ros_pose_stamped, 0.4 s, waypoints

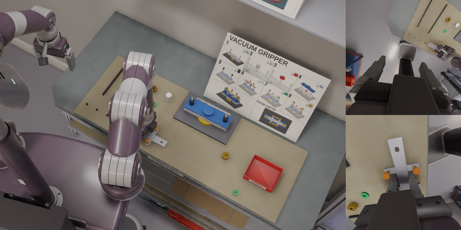R 379 -158 21, 0 0 -100, -97 26 0, 30. L 396 143 370, 0 0 -100, 0 -100 0, 94. Base. Camera -349 -407 1627, 46 9 -88, 25 -97 3
right_pose: {position: {x: 0.3792, y: -0.1577, z: 0.0207}, orientation: {x: 0.608, y: -0.794, z: -0.001, w: 0.002}}
right_gripper: {position: 0.0300}
left_pose: {position: {x: 0.3962, y: 0.1434, z: 0.3698}, orientation: {x: 1.000, y: 0.000, z: 0.002, w: 0.002}}
left_gripper: {position: 0.0940}
base: {forward: 0.0000, left: 0.0000, turn_left: 0.000}

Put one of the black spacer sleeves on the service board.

right_pose: {position: {x: 0.3791, y: -0.1573, z: 0.0273}, orientation: {x: 0.608, y: -0.794, z: -0.001, w: 0.002}}
right_gripper: {position: 0.0396}
left_pose: {position: {x: 0.3962, y: 0.1431, z: 0.3699}, orientation: {x: 1.000, y: 0.000, z: 0.002, w: 0.002}}
